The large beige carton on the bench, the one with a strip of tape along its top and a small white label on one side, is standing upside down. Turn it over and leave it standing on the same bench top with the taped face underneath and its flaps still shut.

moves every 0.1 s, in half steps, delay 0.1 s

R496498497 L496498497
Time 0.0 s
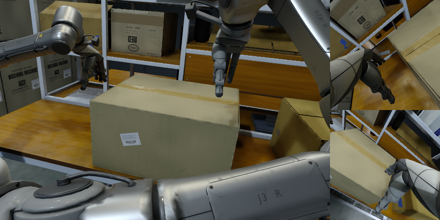C523 R537542394500600500525500597104t509490633i525612635m507613635r489613631e570542313 L442567462500600500475500403104t509510633i525388635m507387635r489387631e353552426

Lt501496501i501496499m500499500
Lt503476505i504482492m500488499r499495499
Lt510438500i507471484m500467491r496481493
Lt514421489i509466475m500456480r492472487
Lt512435481i508473475m499465479r490469480
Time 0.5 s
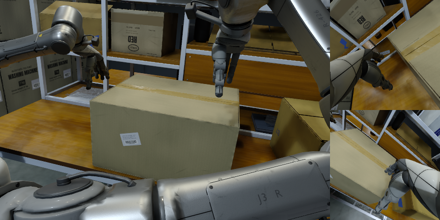C523 R537542394500600500525500597104t509490633i525612635m507613635r489613631e570542312 L442567462500600500475500403080t518452635i532359619m507354626r484368624e353552426

Lt507464484m499479482r491476480
Li502493491m500489488r495485485
Lt502492495r498491490
Lt501494496
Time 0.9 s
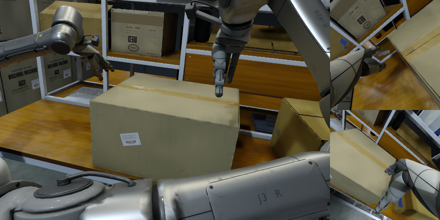C523 R537542394500600500525500597104t509490633i525612635m507613635r489613631e570542312 L442567462500600500475500403063t525416619i537343601m506331606r476342603e353552426

hold
Rt501504501i501504499m500501500
Rt503524505i503516493m500512499r499505499
Rt510562500i508533480m500533491r496519493
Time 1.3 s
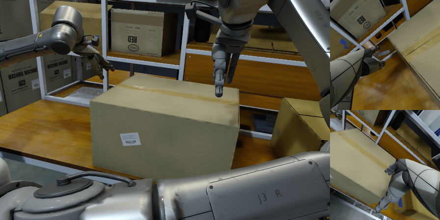C523 R537542394500600500525500597103t510498635i526617633m507617635r488614631e570542312 L442567462500600500475500403059t526412616i537342601m506331606r475340600e353552426

Rt514579489i510537472m500544480r491532484
Rt512565481i508528474m499538475r489533479
Rt507536484r492523481
Ri502506492m500510489r496513485
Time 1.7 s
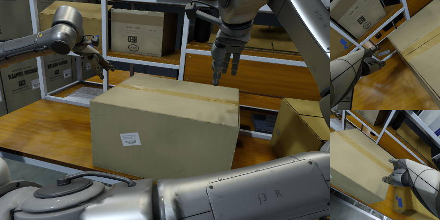C523 R537542394500600500525500597065t524579622i536656603m506665610r477653609e570542313 L442567462500600500475500403059t526412616i537342601m506331606r475340600e353552426

Rt502508495
Rt501506496m500499502r499500500 Li500502503m500501501r500501501
R508502503504502503500i500498502m500493508r500494508 L498502496502496495500i499505507m500504505r500504505
R525510510510506506500i499495506m500489512r501490512 L499510494502490486500i499508510m500508509r501507509
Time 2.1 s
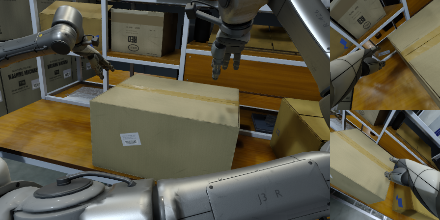C523 R537542395499600501526500597057t526588617i537655604m506666610r475656605e570542312 L442567462501600500476501403057t526412616i537344604m506332607r475341602e353552426

R546520517518512514500i499492508m500488512r502488512 L502520490502482477500i499511511m500511512r501510511
R561528524524516522500i499493506m500487511r501490509 L505526487505476469500i499509508m500512512r501512511
R571534527530518530500i499494505m500483512r501488508 L507532483506472462500i499509507m500514512r501511509
R572536529533518535500i499495503m500479512r502484510 L508536485507470454500i498512509m500518512r502513509
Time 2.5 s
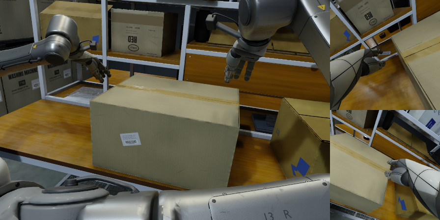C523 R549548401485597517536489593040t526588616i535642618m506648626r477641619e572545298 L444572460522597505492507401043t526412616i535357616m506347623r477355616e349562426

R570536528532516538500i499494503m500489506r503479511 L508538485506472453500i497518511m500523512r502518511
R562538527531516541500i499494503m500488506r502489506e501534453 L509536487507474454500i499510506m500511506r502512508
R555540526531514541500i499493503r501492503 L507534488507476454500i499510504m500510505r502514507
R552544524531514545500i499492502 L509536487506480453500i500500499m500502501r500501501
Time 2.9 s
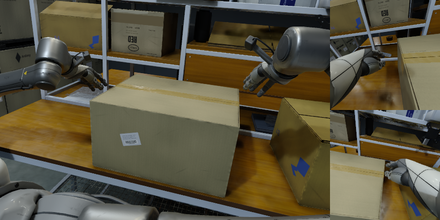C523 R561555408462584539549482585025t526588616i533630627m506630636r480623629e572552286 L447579458551584517515511402025t526412616i533373626m506367634r479373628e345579424

R545548520530512548500i499491502 L511536486505482451500t500499499i499503501m500504502r500503501e487594478
R540552518529512550500i501509493m500499500r500498501 L510534484506484448500t501498497i499506503m500506502r500506502
R530554516527510551500t501502498i500498500m500496501r500494502 L507532483506488448500t501497497i499508504m500507502
R520560517526508549500t500499500i499495502m500500499r499500500 L506534484505492446500t501496496m500506502r501506502
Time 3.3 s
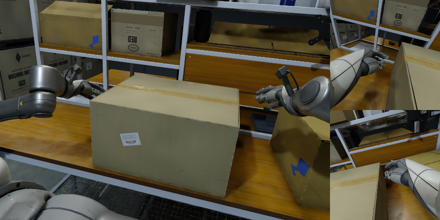C523 R570564413441556558562485577023t527589616i533629625m506627637r480618631e573578286 L451585455575561527529507405016t527410613i532380629m506375637r480380630e342599418

R510570515525508550500t500499500m500501499r500502499 L507534483504496445500t499502503i500500499m500497499r500499500e491612444
R503578514523508551500t500499501 L507534483504500445500i500498499e488612435
R495584512518506551500i500499500 L505532482503504447500r500498499e489608427
R487580509515504544500 L501528484502508450500t500501500e492598424
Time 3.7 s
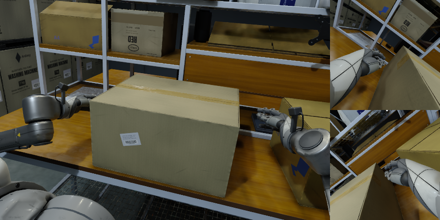C523 R571579416430522568569498572020t526588616i532621629m506628636r480620630e566605288 L453591452592528528530497405019t526412616i532380629m506372636r480380630e340621405

R483570506510502535500 L500522487502510459500
R481554503507500523500 L499518489501508470500
R487534502504500513500 L498510492499506480500
R493514499 L498504496
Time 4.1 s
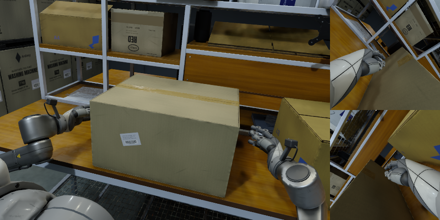C523 R568591418428505569569507572020t526588616i532620629m506628636r480620630e558620289 L454594450597506523524491403020t526412616i532380629m506372636r480380630e339634394

hold
R496496497500500500500 L497498499502500499500
hold
R497498499
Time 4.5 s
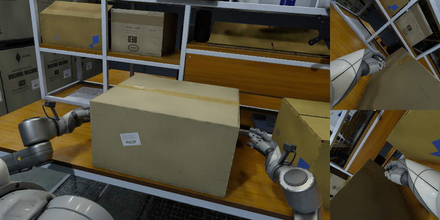C523 R568591418428504569569507572020t526588616i532620629m506628636r480620630e558620289 L454594450597505523523491403020t526412616i532380629m506372636r480380630e339635393

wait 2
R495494498
L496496497
R496496497
hold
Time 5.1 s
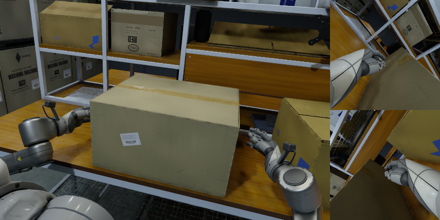C523 R568591418428504569569507572020t526588616i532620629m506628636r480620630e558620289 L454594449597505523523491403020t526412616i532380629m506372636r480380630e339635393

hold
R476500505500492500500 L518502491502508499500
R456500510501484502500 L535506485505516497500e512500503
R452500512501482502500 L539506485505516497500e514498506
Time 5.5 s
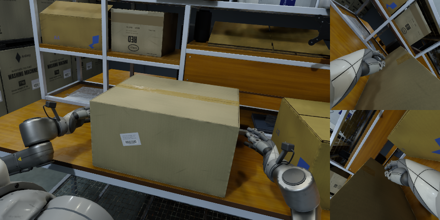C523 R563591418424503565565507575020t526588616i532620629m506628636r480620630e557621291 L458594448598504518518493402020t526412616i532380629m506372636r480380630e340635393

R458500509500486500500 L533502486503514496500e513496509
R462498505500492500500 L530498483
R466496499 L525496483500504500500
R474498497m500497502 L518496487m500503501
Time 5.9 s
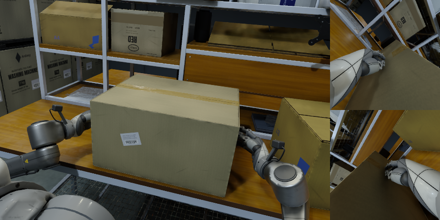C523 R557591420421503561561508579019t527592613i532622628m506633634r480623629e557622292 L463595445599503513513494401019t527408613i532378628m506367634r480377629e344635394

Rt499495504m500494503 L513496489m499506503
R483498502t498494505i500497501m500492504r500496502 Li500503501m500509504r500504502
Rt498493506m500491504r500495502 Lt499506505i500504501m500510504r500505502
R483496502t498492507i500496501m500489505r500494502 L510496493t498506506m500511504r500506502
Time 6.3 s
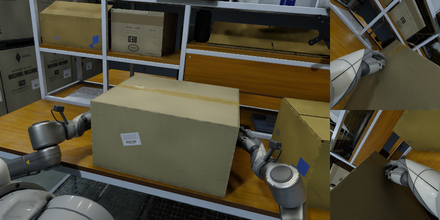C523 R557591419422503563563508578019t527592612i532622628m506634634r480623629e557622291 L464595445599503514514494401019t527407612i532378628m506366634r480376629e345636394

R483488502i500496502m500488505r500494502 L510486493t498507506i500505502m500512505r500506502
R483474502t498491508i500496502m500488505 L510474493499508498500t498509507m500513505r501506503
R479450502495492503500t498490508m500487505r500494503 L505450493493508499500t498509507i501504502m500513505r501506503
R471428501485494505500m501487505 L500426496486510503500t498510508m500514505r501506502e495428563
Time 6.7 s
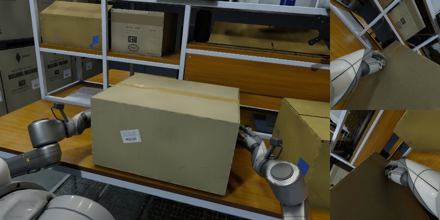C523 R557587419422504563563510577018t527592613i532620629m505632635r479621630e560618291 L463591446599504515515491402018t527409613i531380628m505368635r479378630e345633397

R461408501472494507500t498491507m501487505 L493404499472512507500i501504501m500514505r501506502e488390586
R453396505461494512500t497489508m501487504r501495502 L487394502461512510500t498509508m501515505r501506502e488364593
R449392509452494515500t497488509m501486504 L485392505452514512500t498510508e487348587
R447396510448496517500m501485505 L486394507449514514500t497511509i500502501m501515505r502506502e491344573
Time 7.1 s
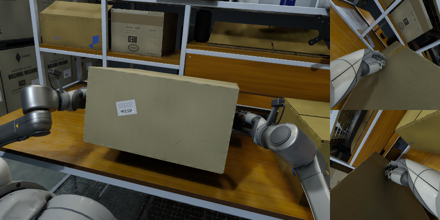C523 R552569420423514562562534570018t527591614i532620629m505631635r479621630e572583289 L459572448598514511515467407017t527408613i532381629m505369635r479379630e342608414

R451404513447496519500t497487509r501494501 L487402509445514516500t497512509m501516505e497350557
R455418513446496522500t497487510i501498500m502484505 L489412510445514516500t497513510m501517506r502507502
R458430518446496522500t497487510 L491426513444514514500
R458444523448496521500m502484505 L492438515444512514500t497514510i500501501m501517506
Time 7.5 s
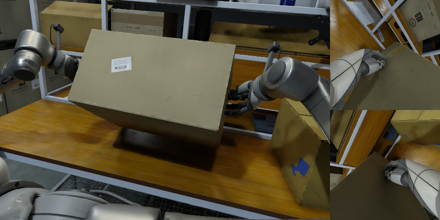C523 R546553423422528556558566548018t527590614i532619629m505630635r480619630e573557302 L453556452596528500519435427017t527409614i532382629m505370636r480381630e341580423

R458458527449494523500t497486510m502484505r502496502 L493454517446512513500m502517505
R457472530449494523500i500501500 L493468517446510513500t497514510i500499500
R457488530448496525500t497485510m502484505 L494484519444508512500t497514510
R458502532450496525500i499501500m502483505r501496502 L496498520445508511500t497514510i500499499m502517505r501504502
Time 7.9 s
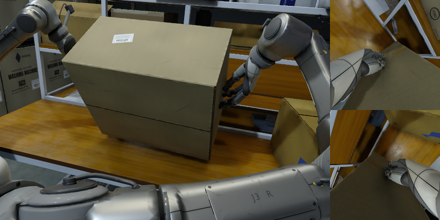C523 R542549427419537545548586516018t527590614i533619629m506630635r480620630e570552325 L449550457591538485528414457018t527410615i532381630m505371636r480381630e346564425

R461518530453496523500t496484511 L499512516449508509500t497515510i500499499
R463528529458496523500 L502524513453506508500r501503502e521454501
R468538525468496520500t497486511m501482505r501496501 L504534509461504506500e511458499
R469540519477496518500m501482506 L504536505471504501500m501518505e512484501
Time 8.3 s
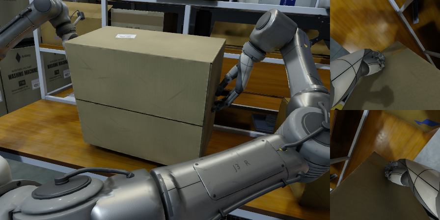C523 R539555432414540532538592487019t527590614i532620629m506629635r481620631e563551342 L446555462587540471538409485019t527411615i532380629m506371636r481380631e350554425

R473540513486498513500t496483512m501482506r500496501 L510538497481504498500r500504501e517518503
R477538507492498511500 L513536494488502495500m501519505e513528505
R478528504t496482512m501481505r500497501 L515530490
R478518504t496481512i500501500 L516520488r500503500
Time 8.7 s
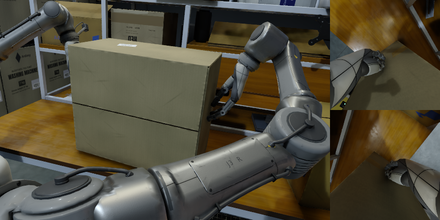C523 R538563433413540528535591479018t527590614i532620629m507629636r481619630e562554345 L445563464585540467540409493019t527411615i532380629m506371636r480381631e351557426

R478506504t496481513m500481505r500498501 L515508486
Lr500502501
Rt496483512 Lr500502501
Rr500499500 Lt497513510m501519505r500502501
R481498503t496482512i500501499m501484505r499501499 L513498489m501520505
R495500498504500507500r499502499 L501500493499502494500
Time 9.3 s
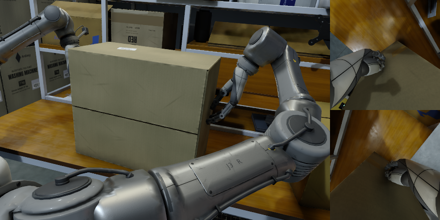C523 R538564433413541528536591479019t527589615i532621629m506628636r480619631e563555345 L445565463585541467541409493019t527411614i532380629m506371636r480381630e350558426

R507500492504500503500m501485504 L488500497500502496500m501520505e488496497
R511498486512498497500t496483511r500502499 L480498496509500496500t497513509r500499500e471488494
R507496479522498491500t497488508m500494501 L476496492520500495500m501511502e458496492
R500498469538500486500t498492505m500504499 L476498483533500490500t498508505m501504501r500498499e440512487
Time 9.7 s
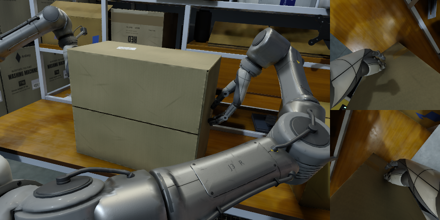C523 R541565431414541530538591483023t524578623i532622628m507614640r479621629e565555339 L442565464585542469540409488020t525420622i532380629m507387640r480382631e344556425

R495498462551500482500t499497502m499513497 L479500475544500485500t499505503m500496499e429528483
R491502458559500480500t500499501m499513496 L481502469551500482500t500502501m499486497
R488508457565500477500t502510494m500509497 L484506468552500479500t500499500m499486496
R487514460566500476500t503514491 L486510471554500478500t502491494m499490497
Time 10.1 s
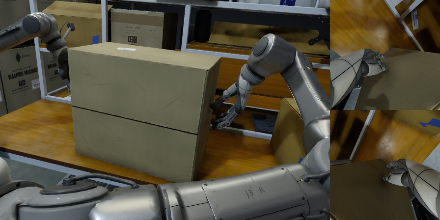C523 R540566425419539544550585516035t523573626i532622628m506627637r480622629e573558314 L439565460589541482532414459029t523425625i532380629m506380639r480380630e328562420

R488516461566498476500t502510493 L486514471555500480500t503489493
R488518466562498481500t501505497e496474377 L485514474551500482500t502490493e454574474
R489520468557500481500t501503498e488462397 L489516477547500482500m500499500
R491524473556500482500 L491520482547500482500
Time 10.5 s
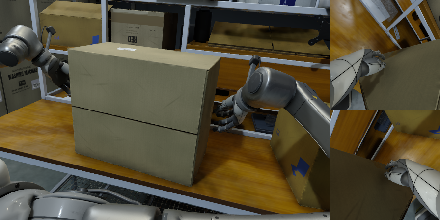C523 R538569418424528559562560551024t526586618i532622628m506630636r480622629e572552288 L437568454594533496521432429021t526413617i532380629m506373636r480380630e317575414

R491528478556500482500 L490522485547500482500
R495530480556500482500t500500499 L490522485545500483500
R497528481554500483500 L494522487543500483500
R501526484552500483500 L495522489540500482500
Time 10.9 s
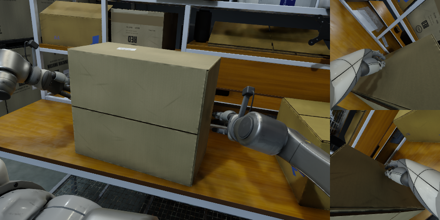C523 R536574415427514567568527568021t526589616i532622628m506630636r480622629e572565278 L435571451598521505514457411020t526412616i532380629m506372636r480380630e313592407

R498526487550500484500 L496524491539498483500
R498524492547500486500 L496524495537498484500
R496522495541498489500e404754540 L498522496533500486500e513588458
R489520501533496490500e398700555 L501518497526502490500e513566467
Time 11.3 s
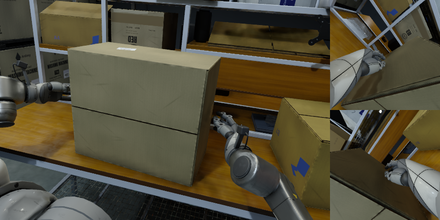C523 R537578412427499569569495573022t526588616i532622628m506630636r480622629e560614279 L435575449599509509510483402020t526412616i532380629m506372636r480380630e314612399

R484514503523496493500e415636555 L507514496518504491500e516548479
R480506505512494497500e451570542 L513508496508506494500
R476500505504492498500 L520502490503508496500
R470498503 L524498486
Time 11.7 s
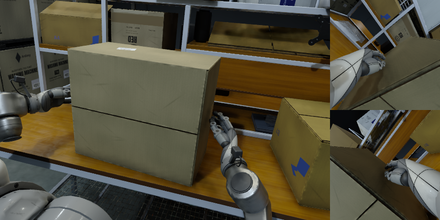C523 R533581413424493565565482574022t526588616i532622628m506630636r480622629e549632287 L437577448600503506506493400020t526412616i532380629m506372636r480380630e316618397

R470500503 L523500484
R474498502499498498500t500499501m499497501 L520498486
Rt499498502m499494503r500498501 Lt499505504m500506503
Rt499495505i500498501m499492504r500497502 Li499503501m499508503r500504502
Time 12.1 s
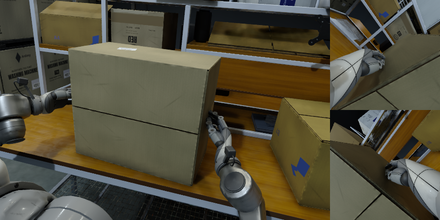C523 R530581414425493566566482573021t528593611i532624627m506636633r479625628e550630286 L440577447600503507507494400019t528407612i532378628m506366634r480377629e320620397

Ri500497502m499490504r501496503 Lt498507506m499510504
R486496503m499489505r501495503 L508496494t498508507m499511504r500505502
R484486503t498492507i500496502m500488505 L510488493t498508507i500504502m499511504r499505502
R484472503t498491508m500487505r501494502 L510474493497508499500t498509508m499512505r499505502
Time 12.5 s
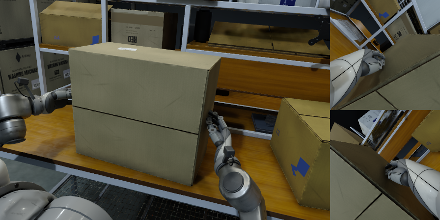C523 R531581414426493566566482573020t527593612i532623628m506635633r480624629e551629286 L440577447600503508508493401018t527408613i532379628m506368634r480378630e320619397

R484452503492490502500t498490508i501496501m500487505 L511452495492508502500t498510508m500512505r500505502
R483436506483490506500m500486505 L513436496482506504500t498509507m500513505r500505502e498410555
R484424512469490509500t498491507e595312503 L515426499470506508500t498508506i500503501m500513504r501505502e499378565
R485422519459488511500t497489509m501486505r502495502e579290517 L515424504460506513500t498510508m500514505
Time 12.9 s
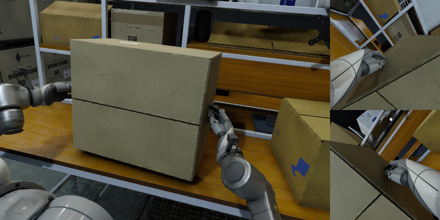C523 R531572415425495566566491574019t527592613i532621628m505633634r479623629e566602283 L440568448599506509509484402017t527408613i532380629m505369635r479379630e319604406

R486426527452488515500t497488509m501485506 L515428508452506515500t497512509m501515505
R488436530448488517500m501484506 L517438512447506515500
R491446531446490517500t497487510m501484506 L520452514445506516500m501516505r501506502
R492458533444490518500t497487510m501483506 L523464515445506516500t497513510
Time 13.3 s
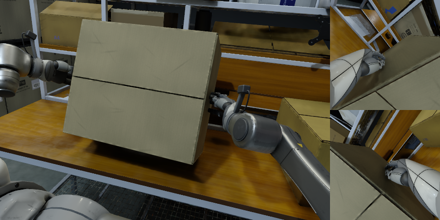C523 R532560420423509563563525574020t527591613i532621628m506633634r479622630e573566288 L440556452598520507515453413018t527409614i532381629m506369635r480379630e321576416

R493470535444488518500t497486510i500499501 L523478520444506514500t497514510i500502500m501517505
R493484537447488519500t497485511m501483506 L522492523444504512500t497514510m501517505
R492498542447490519500m501482505 L523506524443504510500t497515510m501517505
R491512545447490519500t497485511i500501500 L524520526443504510500t497514510m501517505
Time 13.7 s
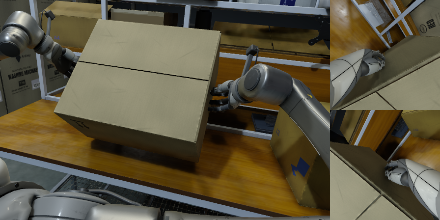C523 R535556426420523555556560557019t527590614i532620629m505631635r480621630e573560306 L442554458594533498525425439018t527410614i532382629m505371636r479380630e329562420

R490524547447490519500i500501499m501483505 L522534527444504509500t497513510
R491536549447490519500t496484511i500501499r502498501 L522546527444502509500t497512509i500499500m501518505r502505501
R488546548452490519500 L524556526447502506500t497512509
R487552542458492518500t496483511m502484505r501499500 L522560523453502505500t497514510i500499500
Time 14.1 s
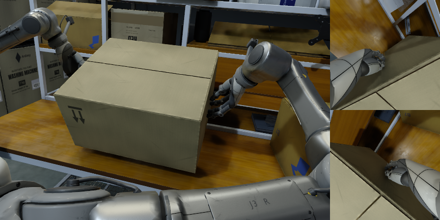C523 R537563435415533541547583530019t527590615i532621628m505630635r480620630e570560328 L444563465590540485535411472018t527411614i532382629m505371636r480381630e341560424

R485554534467494514500 L520560514463502502500i500499500
R483552524475496512500 L521556506472502498500m502518505r501504502
R481546516486496511500r500499500 L518550500482500495500
R480538510494496510500t497485511r500499500 L518542496488500495500t497514511m501519506
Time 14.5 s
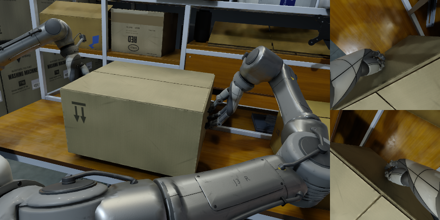C523 R538575441413537532542590509021t527589614i532621628m506630635r481621630e566562340 L445576470588541476541409494019t527411614i532380629m506371636r480381630e347563425

R478528506r500499500 L516528492m501519506r501503501
R479518503m501483506r499500500 L517518489
R479508502 Lt496516511m501520505
hold
